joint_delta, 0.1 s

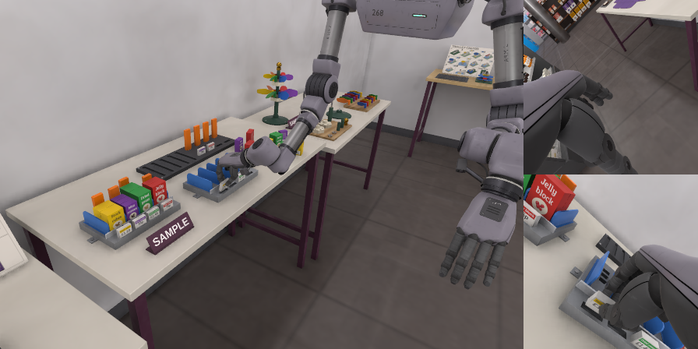R joints 11 -5 45 -66 -67 112, 437 -354 68, -1 -28 -96, 21 -94 28, 5, tips 15 35 124, 21 56 125, 5 56 125, -12 42 56, -28 40 51. L joints 0 21 100 19 -62 4, 487 386 220, 0 0 -100, -100 0 0, 96, tips 15 12 123, 26 -105 124, 5 -106 125, -16 -106 122, -40 -102 103. Torso joints 740. Base. Camera 1129 427 660, -66 -58 -47, -68 74 4

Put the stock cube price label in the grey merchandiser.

R507504487516510490495t503524490i499486494m500489494r500500500l500500500 B500500500
